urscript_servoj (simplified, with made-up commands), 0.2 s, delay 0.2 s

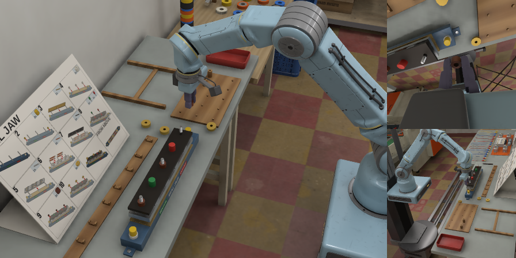R joints -14 38 -28 88 1 69 -31, 616 -39 144, 0 -1 -100, -12 -99 1, 16. Torso joints 505. Base. Camera 238 988 1003, 25 -71 -66, -94 -33 0
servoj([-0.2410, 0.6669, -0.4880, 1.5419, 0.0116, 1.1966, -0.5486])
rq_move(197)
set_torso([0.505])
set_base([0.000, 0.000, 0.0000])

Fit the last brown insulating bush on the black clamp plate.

servoj([-0.3388, 0.6640, -0.4493, 1.5403, -0.0087, 1.1903, -0.5041])
rq_move(225)
set_base([0.000, 0.000, 0.0001])
